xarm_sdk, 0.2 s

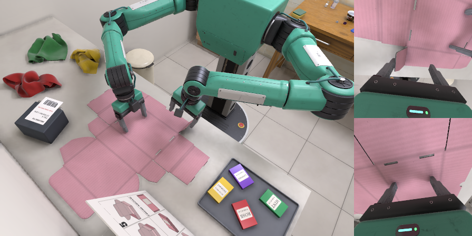R 672 -49 17, 0 25 -97, -100 1 0, 92. L 561 96 67, 0 -17 -98, 1 -98 17, 92. Base. Camera 1008 376 737, -51 -34 -79, -63 78 6
right.set_servo_cartesian([672.2, -49.4, 16.7, -179.9, 14.5, -90.8])
right.set_gripper_position(710)
left.set_servo_cartesian([561.1, 96.4, 66.7, 170.0, 0.3, 0.6])
left.set_gripper_position(712)
base.move(0.0, 0.0, 0.0)

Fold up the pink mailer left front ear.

right.set_servo_cartesian([672.4, -48.3, 4.8, -179.7, 14.5, -91.2])
right.set_gripper_position(711)
left.set_servo_cartesian([562.9, 75.5, 74.1, 168.0, 0.3, 0.6])
left.set_gripper_position(711)
base.move(0.0, -0.1, 0.0)
